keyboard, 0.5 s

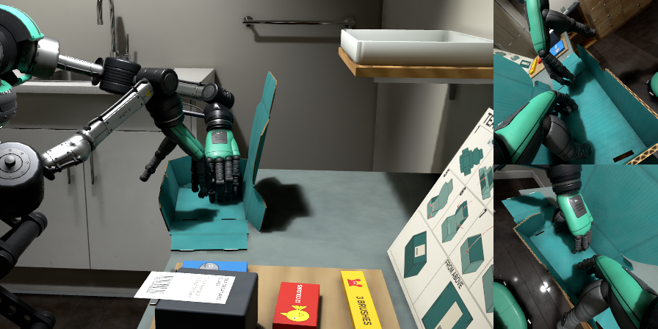R -150 374 1235, -35 94 1, 87 33 37, 96, tips 15 -12 123, 21 103 125, 6 120 123, -13 106 122, -27 100 104. L -69 428 1348, 1 100 0, -9 0 100, 69, tips 15 -4 124, 22 -89 126, 5 -88 125, -13 -90 121, -27 -91 109. Base. Camera 1245, 0 26 97, 100 -1 0

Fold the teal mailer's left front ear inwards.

R> d36 r25 s74 i4 e4 l11 middle -1 -10 2 L> d1 z5 thumb 0 0 1 index -1 -1 -1 middle -1 -2 0
